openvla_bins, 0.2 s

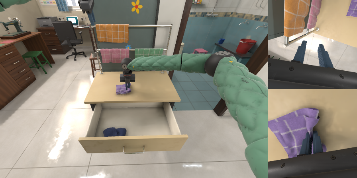R -48 -8 869, -2 77 64, 100 0 3, 6. L -259 -430 690, -1 48 87, 2 87 -48, 30. Base. Head 0 39. Camera 1362, 0 -77 -64

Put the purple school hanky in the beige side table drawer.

128 128 128 128 128 128 16 128 128 128 128 128 128 70 128 128 128 128 128
